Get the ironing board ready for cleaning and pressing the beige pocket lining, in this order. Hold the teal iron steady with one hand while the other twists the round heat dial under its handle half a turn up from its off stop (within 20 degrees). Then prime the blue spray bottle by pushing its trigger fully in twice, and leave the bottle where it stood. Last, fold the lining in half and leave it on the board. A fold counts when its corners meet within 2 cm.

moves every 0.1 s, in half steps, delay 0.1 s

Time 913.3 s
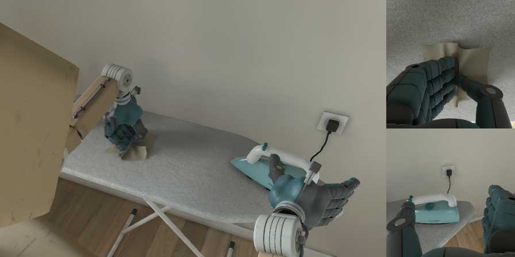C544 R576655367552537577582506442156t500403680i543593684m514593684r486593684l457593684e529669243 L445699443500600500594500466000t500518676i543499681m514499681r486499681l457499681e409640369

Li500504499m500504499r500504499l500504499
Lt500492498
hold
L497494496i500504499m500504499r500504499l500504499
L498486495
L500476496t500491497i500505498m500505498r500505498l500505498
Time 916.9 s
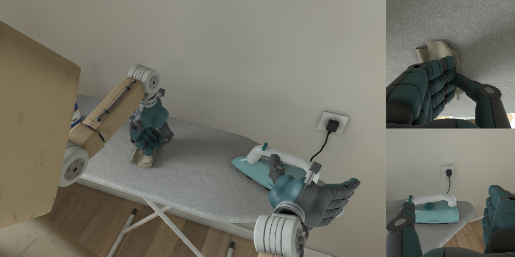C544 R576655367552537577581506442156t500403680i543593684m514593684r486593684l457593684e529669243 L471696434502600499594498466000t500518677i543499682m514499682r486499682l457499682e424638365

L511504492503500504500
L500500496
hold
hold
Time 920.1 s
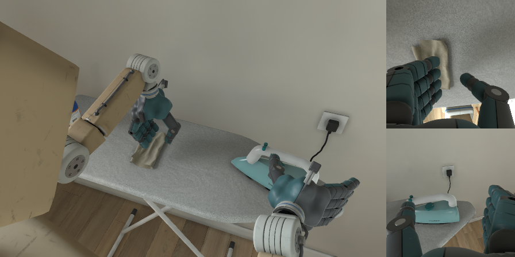C544 R576655367552537577581506442156t500403680i543593684m514593684r486593684l457593684e529669243 L475685432510599497594489467043t500536680i543467684m514467684r486467684l457467684e424637366

L491518504
L487540509
L487552507
L493546501
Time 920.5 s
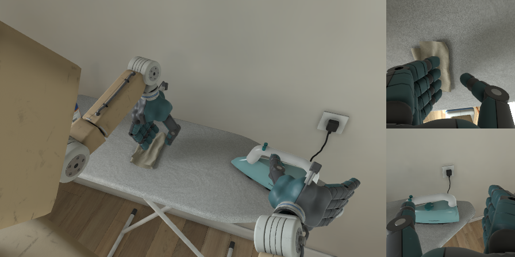C544 R576655367552537577582506442156t500403680i543593684m514593684r486593684l457593684e529669243 L474691434510599496594489467043t500536680i543467684m514467684r486467684l457467684e423637367

L496526498
hold
hold
hold
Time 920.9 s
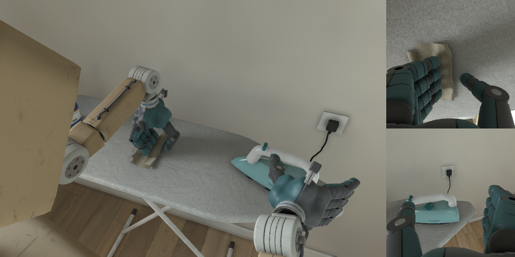C544 R576655367552537577581506442156t500403680i543593684m514593684r486593684l457593684e529669243 L474696434510599496594489467043t500536680i543467684m514467684r486467684l457467684e423638366

hold
L496500498
hold
L497500496
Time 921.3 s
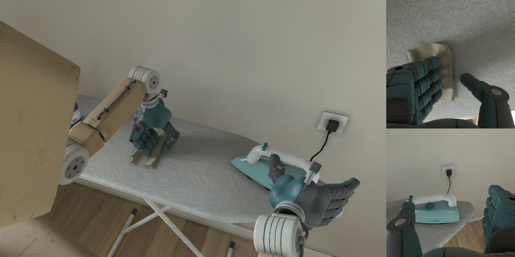C544 R576655367552537577581506442156t500403680i543593684m514593684r486593684l457593684e529669243 L474696434510599496594489467043t500536680i543467684m514467684r486467684l457467684e423638366

L497500496
L497502496
L496502498
L496502498
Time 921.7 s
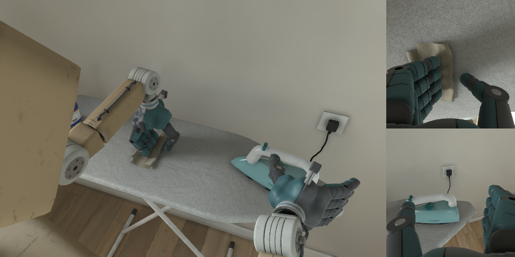C544 R576655367552537577581506442156t500403680i543593684m514593684r486593684l457593684e529669243 L474697434510599496594489467043t500536680i543467684m514467684r486467684l457467684e423638366

L496500498
L497500496
L497502496
L496496498
hold
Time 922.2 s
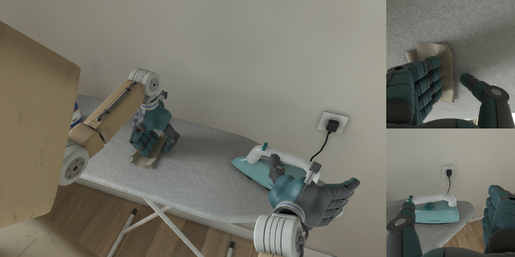C544 R576655367552537577581506442156t500403680i543593684m514593684r486593684l457593684e529669243 L474698434510599497594490467043t500536680i543467684m514467684r486467684l457467684e423638366

hold
hold
L497496496
hold
hold
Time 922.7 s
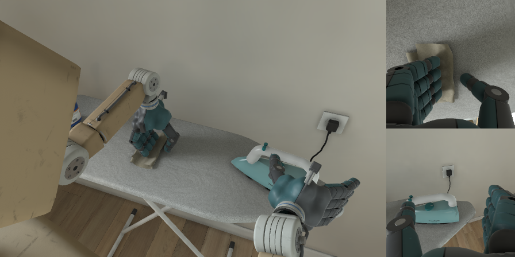C544 R576655367552537577581506442156t500403680i543593684m514593684r486593684l457593684e529669243 L473698434510599497594489467043t500536680i543467684m514467684r486467684l457467684e423638366

L496496498500496500500
L495496497500494500500
L491496496500492500500
L488498496500490500500
L490498497501488498500
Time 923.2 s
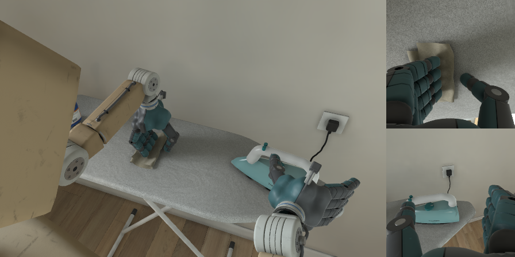C544 R576655367552537577581506442156t500403680i543593684m514593684r486593684l457593684e529669243 L473698434510599497595490471043t500536680i543467684m514467684r486467684l457467684e422639365

L490496497501488498500
L490496497500488500500
L490498497500490500500
L493498496500494500500
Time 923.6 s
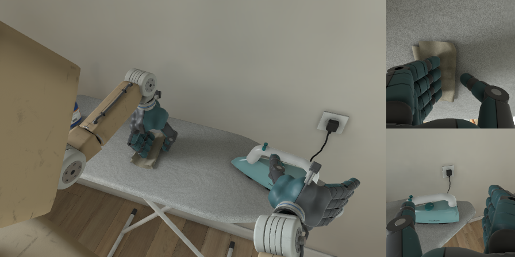C544 R576655367552537577581506442156t500403680i543593684m514593684r486593684l457593684e529669243 L471697434511599498597489480043t500536680i543467684m514467684r486467684l457467684e421641364

hold
hold
hold
L496486498
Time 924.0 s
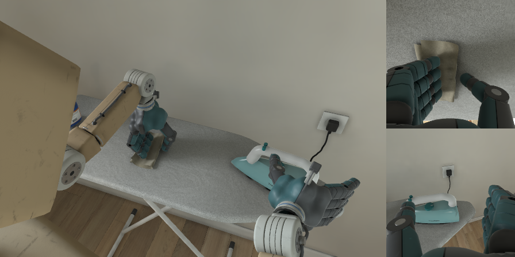C544 R576655367552537577581506442156t500403680i543593684m514593684r486593684l457593684e529669243 L471698434510599498598489482043t500536680i543467684m514467684r486467684l457467684e421641364

L496476498
L498460499500504500500
L502452496500508500500
L504446497500512500500
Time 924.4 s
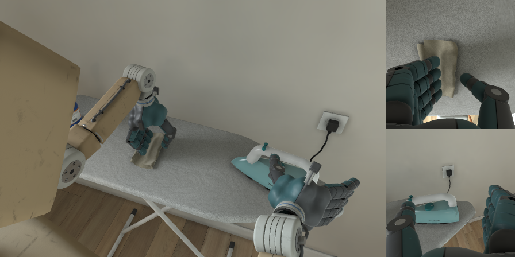C544 R576655367552537577581506442156t500403680i543593684m514593684r486593684l457593684e529669243 L471691434511599498597489479043t500536680i543467684m514467684r486467684l457467684e421640365

L505454498500516500500
L503468499
L499488497498504499500
hold
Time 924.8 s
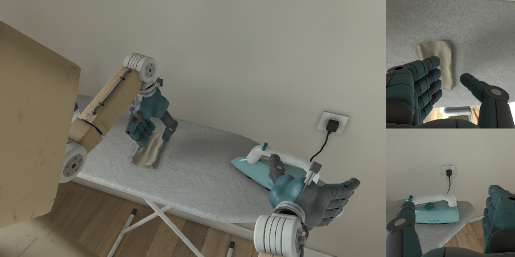C544 R576655367552537577581506442156t500403680i543593684m514593684r486593684l457593684e529669243 L472684434510599497595489472043t500536680i543467684m514467684r486467684l457467684e422637367

hold
L496520498
L496542498
L495554497
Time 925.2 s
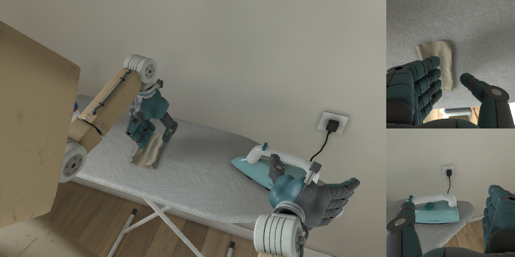C544 R576655367552537577581506442156t500403680i543593684m514593684r486593684l457593684e529669243 L472689434510599497595489472043t500536680i543467684m514467684r486467684l457467684e422638366

L496548498
L496534498
L496514498
L496502498
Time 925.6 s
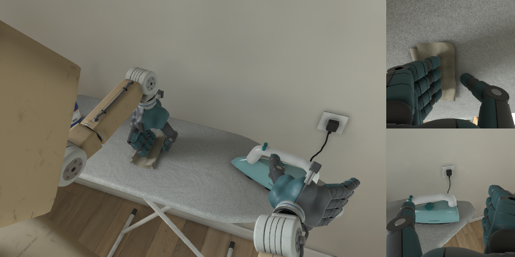C544 R576655367552537577581506442156t500403680i543593684m514593684r486593684l457593684e529669243 L472697434510599497595489472043t500536680i543467684m514467684r486467684l457467684e422639365

hold
L495498497502498501500
L493498496500494500500
L492496498500492500500
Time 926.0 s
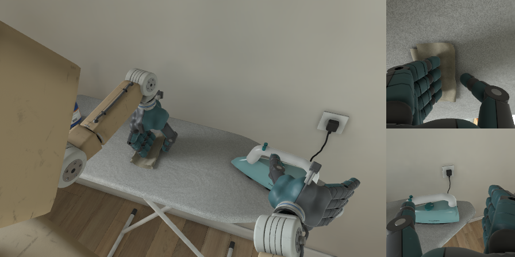C544 R576655367552537577581506442156t500403680i543593684m514593684r486593684l457593684e529669243 L471698434510599497596489474043t500536680i543467684m514467684r486467684l457467684e421640365

L490498497500492500500
L490498497500492500500
L488498496500490500500
L490498497500490500500
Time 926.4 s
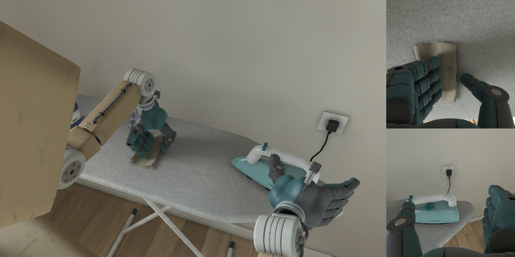C544 R576655367552537577581506442156t500403680i543593684m514593684r486593684l457593684e529669243 L470698434510599498597490480043t500536680i543467684m514467684r486467684l457467684e420641364

L490496497500492500500
hold
hold
hold
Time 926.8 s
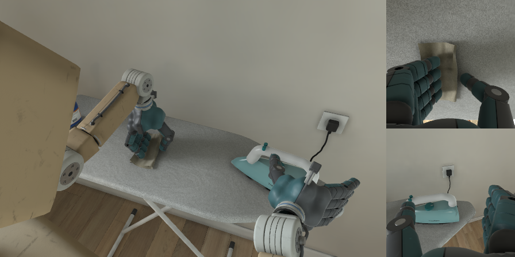C544 R576655367552537577581506442156t500403680i543593684m514593684r486593684l457593684e529669243 L469698434510599498598490483043t500536680i543467684m514467684r486467684l457467684e420641364

L499488497
L497476496
L496458496501504498500
L492444494504506497500
L480434490513504493500
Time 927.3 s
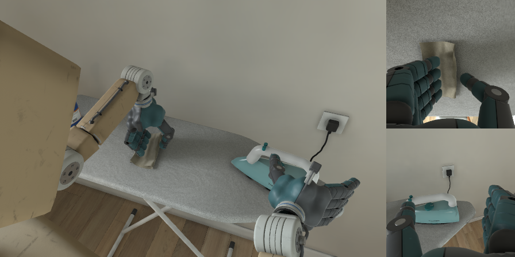C544 R576655367552537577582506442156t500403680i543593684m514593684r486593684l457593684e529669243 L469692434511599499598489482043t500536680i543467684m514467684r486467684l457467684e419642364

L468430484521502488500
L456432480525502486500
L454436480528502485500
L454450480528500485500
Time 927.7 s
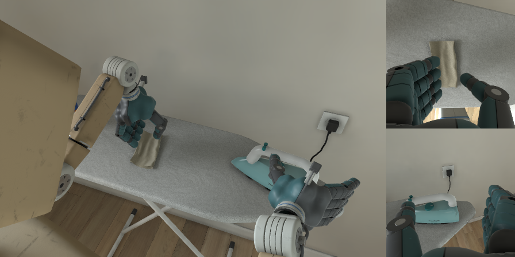C544 R576655366552537577582506442156t500403680i543593684m514593684r486593684l457593684e529669243 L462677431520597515596484478043t500536680i543467684m514467684r486467684l457467684e409652357

L456462480528500485500
L465474485521500488500
L477482488513502491500
L487490494
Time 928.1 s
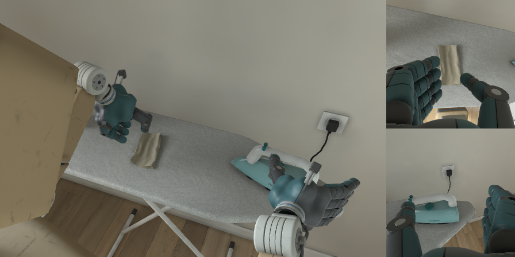C544 R575654367552537577582506442156t500403680i543593684m514593684r486593684l457593684e529669243 L455670428529590532594478475043t500536680i543467684m514467684r486467684l457467684e400659349

hold
L498498499500500500500
hold
hold
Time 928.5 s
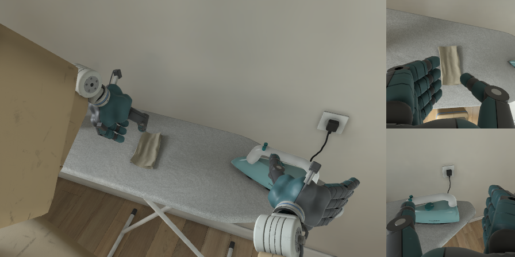C544 R576655367552537577582506442156t500403680i543593684m514593684r486593684l457593684e529669243 L454669428530589533594478474043t500536680i543467684m514467684r486467684l457467684e399659349

hold
hold
hold
hold
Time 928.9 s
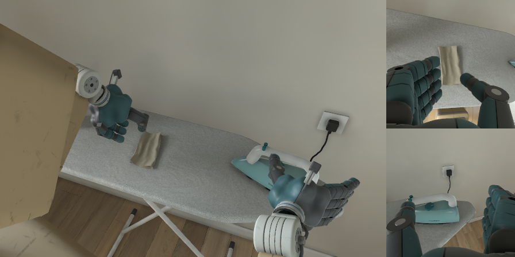C544 R575655367552537577582506442156t500403680i543593684m514593684r486593684l457593684e529669243 L453669428530589533594478474043t500536680i543467684m514467684r486467684l457467684e399659349

hold
hold
hold
hold
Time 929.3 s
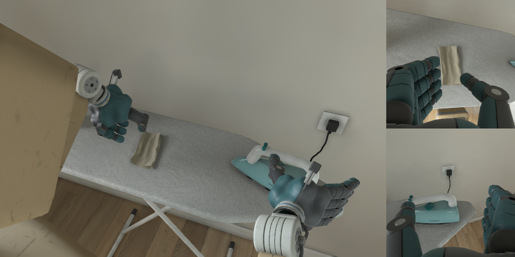C544 R576655367552537577582506442156t500403680i543593684m514593684r486593684l457593684e529669243 L453669428530589533594478474043t500536680i543467684m514467684r486467684l457467684e399659349

done
